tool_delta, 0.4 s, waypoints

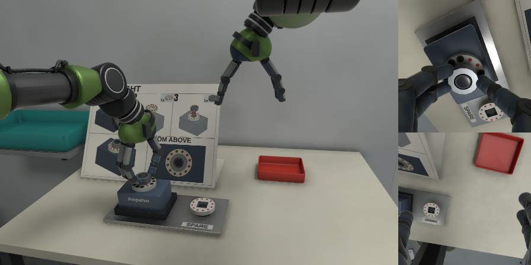R 113 157 666, 1 100 9, 100 -2 7, 126, tips 0 -75 146, 12 74 147, -12 74 147. L -147 318 603, 0 100 -1, 68 1 73, 27, tips 0 22 145, 12 -21 146, -12 -22 146. Base. Camera 419, -2 34 94, 100 5 0

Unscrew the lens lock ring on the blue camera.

R500500500500500500500 L499501499499501486485t500485495i500510498m500512496
